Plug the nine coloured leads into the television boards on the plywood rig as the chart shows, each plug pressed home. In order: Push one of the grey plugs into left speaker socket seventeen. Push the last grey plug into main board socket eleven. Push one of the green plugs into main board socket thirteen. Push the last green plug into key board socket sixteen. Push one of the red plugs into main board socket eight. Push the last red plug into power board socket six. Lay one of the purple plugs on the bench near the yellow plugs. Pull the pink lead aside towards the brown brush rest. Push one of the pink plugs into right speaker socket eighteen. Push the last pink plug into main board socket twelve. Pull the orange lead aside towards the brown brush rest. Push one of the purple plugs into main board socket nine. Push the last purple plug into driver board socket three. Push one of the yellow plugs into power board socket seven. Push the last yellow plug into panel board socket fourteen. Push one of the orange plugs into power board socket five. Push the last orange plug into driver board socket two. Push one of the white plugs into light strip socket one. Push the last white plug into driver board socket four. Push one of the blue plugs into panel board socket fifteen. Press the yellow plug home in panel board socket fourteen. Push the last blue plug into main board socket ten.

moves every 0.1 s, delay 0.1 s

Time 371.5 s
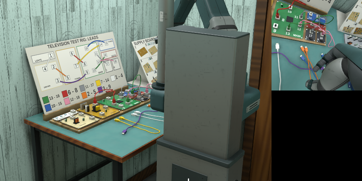C518 R535629689511591459477542587012t515527624i515566626m506543574e556517614

B431500502
B436500502
B442500501
B449500501
B458500501
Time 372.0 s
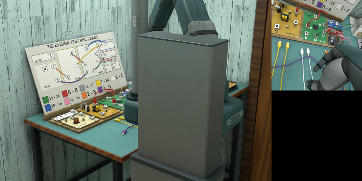C518 R513629663511591459476542587012t515527624i515566626m506543574e535517589

B468500501
B479500500
B490500500
hold
hold
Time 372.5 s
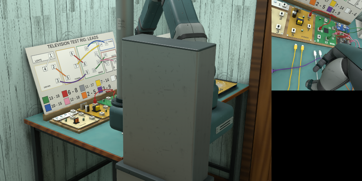C518 R505629653512591459476542587012t515527624i515566626m506543574e529517582

hold
hold
R493515491506488499500
R485530482512476499500
R481538476516471498500
